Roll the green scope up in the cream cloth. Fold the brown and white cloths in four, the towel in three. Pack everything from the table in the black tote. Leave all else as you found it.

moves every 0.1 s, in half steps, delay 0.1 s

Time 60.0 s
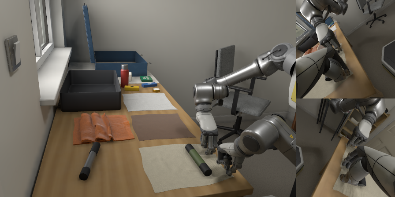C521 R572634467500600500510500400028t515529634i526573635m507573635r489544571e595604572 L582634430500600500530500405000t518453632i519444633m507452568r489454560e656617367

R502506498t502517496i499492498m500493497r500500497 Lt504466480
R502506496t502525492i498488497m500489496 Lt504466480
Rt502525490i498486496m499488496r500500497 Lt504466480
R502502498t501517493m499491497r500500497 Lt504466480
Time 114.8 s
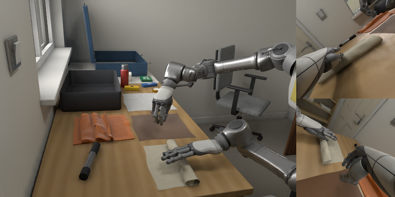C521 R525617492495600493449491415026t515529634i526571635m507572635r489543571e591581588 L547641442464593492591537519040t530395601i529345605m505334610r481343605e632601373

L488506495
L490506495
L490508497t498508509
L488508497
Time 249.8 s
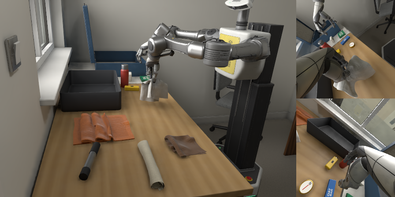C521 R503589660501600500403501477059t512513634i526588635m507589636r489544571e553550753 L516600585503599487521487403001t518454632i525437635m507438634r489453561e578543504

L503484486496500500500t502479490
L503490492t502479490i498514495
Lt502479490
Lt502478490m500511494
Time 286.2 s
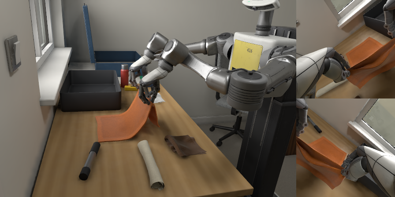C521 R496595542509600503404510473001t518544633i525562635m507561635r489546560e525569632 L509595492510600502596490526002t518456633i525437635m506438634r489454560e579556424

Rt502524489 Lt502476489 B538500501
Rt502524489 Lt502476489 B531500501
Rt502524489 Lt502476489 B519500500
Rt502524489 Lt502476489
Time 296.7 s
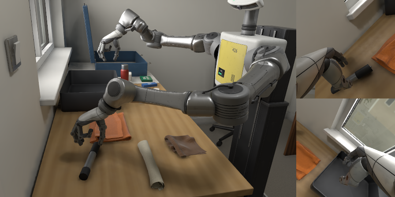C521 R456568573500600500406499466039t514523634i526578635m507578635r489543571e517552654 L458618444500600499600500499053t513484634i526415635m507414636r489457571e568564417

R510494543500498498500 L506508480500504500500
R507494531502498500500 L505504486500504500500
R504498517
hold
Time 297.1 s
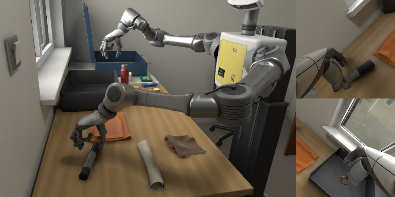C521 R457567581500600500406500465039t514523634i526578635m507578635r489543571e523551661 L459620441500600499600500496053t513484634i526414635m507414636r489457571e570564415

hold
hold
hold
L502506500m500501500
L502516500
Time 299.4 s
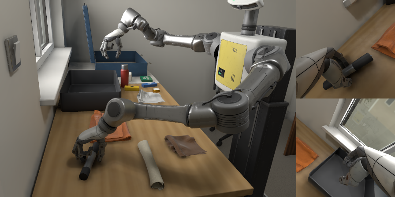C521 R457567581500600500406500465039t514523634i526578635m507578635r489543571e523551662 L459633440500600500600500499041t514478634i526421635m507421636r489457571e570570417

Lt501496500i500505500m500505500
Lt501496500i500505500m500505500
Lt501496500i500505500m500505500
Lt501496500i500505500m500501500
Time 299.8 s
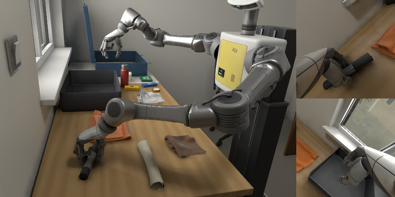C521 R457567581500600500406500465039t514523634i526578635m507578635r489543571e523551662 L459633440500600500600500499029t515473634i526428635m507428636r489457571e570570417

Lt501496500i500505500
Lt500499500i500501500m500501500
Lt501491498i499505498m500506498r500500499
Lt502481494i498509496m499511496r500500497
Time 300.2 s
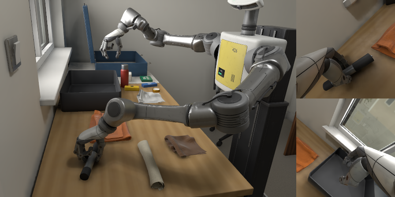C521 R457567581500600500406500465039t514523634i526578635m507578635r489543571e523551662 L459633440500600500600500499025t515471634i526431636m507429636r489457571e570570417

Lt502474491i498513496m499512495r500500497
Lt502475491i498512496r500500497
Lt502476492i498513496m500512495r500500497
Lt502476492r500500497
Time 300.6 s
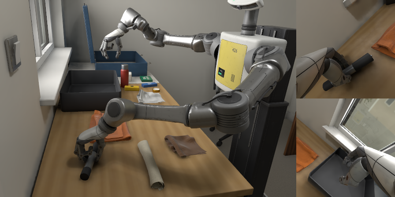C521 R457567581500600500406500465039t514523634i526578635m507578635r489543571e523551662 L459633440500600500600500499021t515469634i525432635m506432635r489457568e570570417

Lt502476492r500500497
Lt502476492r500499497
Lt502476492r500499497
Lt502476492r500499497
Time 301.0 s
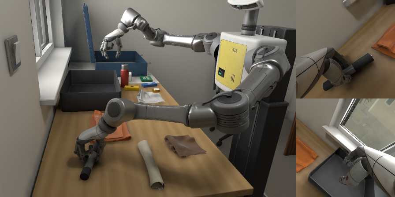C521 R457567581500600500406500465039t514523634i526578635m507578635r489543571e523551662 L459633440500600500600500499021t515469634i525432635m507432635r489456564e570570417

Lt502476492r500499498
L502488500t502476492
L504470500t502476492r500498499
L504450504t501476492
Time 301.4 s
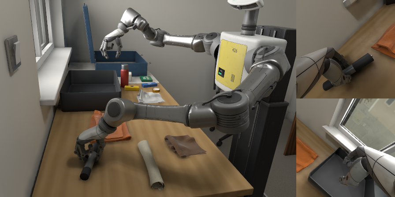C521 R457567581500600500406500465039t514523634i526578635m507578635r489543571e523551662 L459633440500600500600500499021t515469634i525432635m507432635r489455561e570570417

L501432510t501476492
L500424518t501476492
L498420524500498502500t501476492
L494426536500496500500t501476492
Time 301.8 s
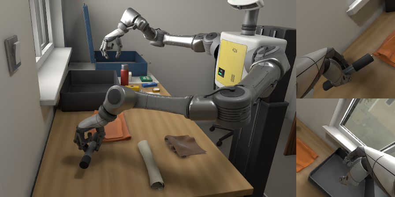C521 R457567581500600500406500465039t514523634i526578635m507578635r489543571e523551662 L458620442500600500600500499021t515469634i525432635m507432635r489453560e570565416

L491432547500494500500t501476492
L488440559500494500500t501476492e465472525
L486448563500494500500t501476492
L483454567500494500500t501476492
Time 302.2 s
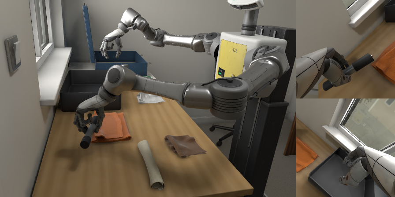C521 R457567581500600500406500465039t514523634i526578635m507578635r489543571e523551662 L456607451499600500600501503021t515469634i525432635m507432635r489453560e566559418

L483460571500494500500t501476492
L480468574500492500500t501476492
L478476576500492500500t501476492
L476482578500494500500t501476492
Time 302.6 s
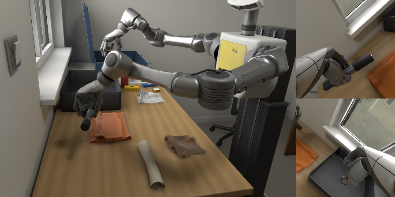C521 R457567581500600500406500465039t514523634i526578635m507578635r489543571e523551662 L452599465500600500600500508021t515469634i525432635m507432635r489453560e558556425

L476484576500494500500t501476492e452492561
L478486576500494500500t501476492e456490562
L478488576500494502500t501476492e457492564
L478490576500494502500t501476492
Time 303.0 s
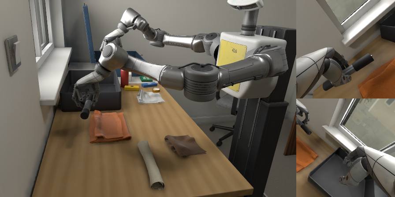C521 R457568581500600500406500465039t514523634i526578635m507578635r489543571e523551662 L446596483500600500599500513021t515469634i525432635m507432635r489453560e546554440

L478492578500494502500t501476492
L479494572500494500500t501476492i499512496
L482494562500496500500t500476492
L487494549500496502500t500476492
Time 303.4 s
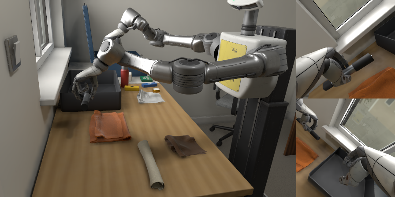C521 R457568581500600500406500465039t514523634i526578635m507578635r489543571e523551662 L441595497500600500599500517021t515469634i526432635m507432635r489453560e541553451

L492496535t500476492
L496496522t500476492
Lt500476492
Lt500476492
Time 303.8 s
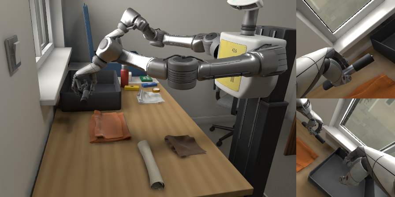C521 R457567581500600500406500465039t514523634i526578635m507578635r489543571e523551662 L439595506500600500598500518021t515469634i526432635m507432635r489453560e538553459

Lt500476492
Lt500476492
L504496498500498500500t500476492
Lt500476492
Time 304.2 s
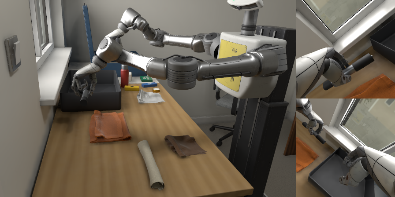C521 R457567581500600500406500465039t514523634i526578635m507578635r489543571e523551662 L438595506499600500598501518021t515469634i526432635m507432635r489453560e538553459

L502496498500500500500t500476492 B500494500
Lt500476492 B500485500
Lt500475492 B500473500
R501500508 Lt500475492m499511496 B500463499
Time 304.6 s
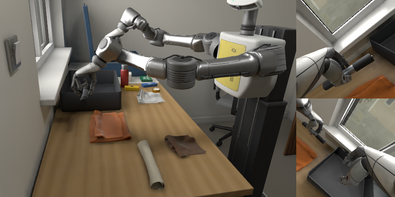C521 R456567584500600501406500465039t514523634i526578635m507578635r489543571e522551664 L438595508500600500598500519021t515469634i526432635m507432635r489453560e537553461

Lt500475492 B500453499
Lt501475492 B500446499
Lt500476491m499512495 B500440500
Lt500476491 B500436499
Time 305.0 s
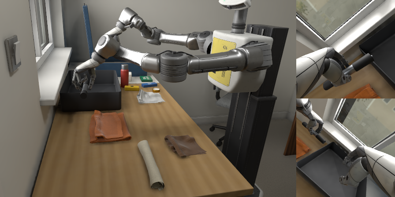C521 R451567605500600500406500465039t514523634i526578635m507578635r489543571e518551682 L432595529500600500598500519021t515469634i526432635m507432635r489453560e532553479

L504496500t500476491 B500433499
Lt500476492 B500433499
Lt500476492 B500435499
Lt500476492 B500440499
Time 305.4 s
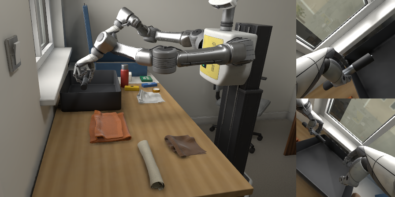C521 R444568632500600500406500466039t514523634i526578635m507578635r489543571e512551709 L425595557500600500598500518021t515469634i526432635m507432635r489453560e525553506

Lt500476492 B500446499
Lt500476492 B500453500
Lt500476492 B500461500
Lt500476492 B500471500
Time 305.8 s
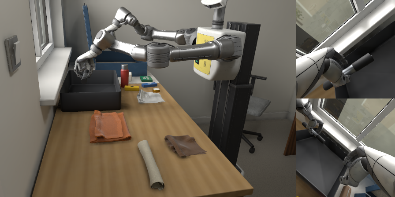C521 R439568653500600500406500466039t514523634i526578635m507578635r489543571e506551731 L420595578500600499598500518021t515469634i526432635m507432635r489453560e519553528

Lt500476492 B500483499
Lt500476492
Lt500476492
Lt500476492
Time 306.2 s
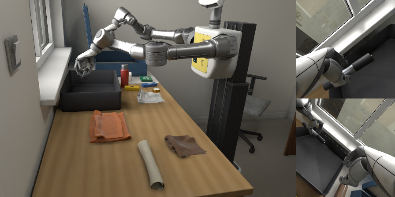C521 R438568660500600500406500466039t514523634i526578635m507578635r489543571e504551739 L418595584500600499598500518021t515469634i526432635m507432635r489453560e517553536

Lt500476492
Lt500476492
Lt500476492
Lt500476492
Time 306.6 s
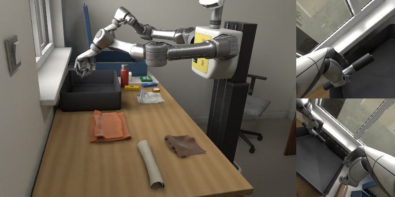C521 R438568659500600500406500466039t514523634i526578635m507578635r489543571e504551739 L418595584500600500598500518021t515469634i526432635m507432635r489453560e517553536

Lt500476492
Lt500476492
Lt500476492
Lt500476492
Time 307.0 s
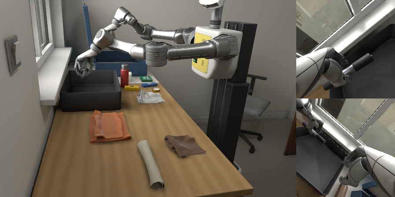C521 R438567659500600500406500466039t514523634i526578635m507578635r489543571e504551739 L419595584500600500598500518021t515469634i526432635m507432635r489453560e517553536

L498502498t500476492
L493512493t500476492
L485524490500498500500t500476492
L479530490t500476492
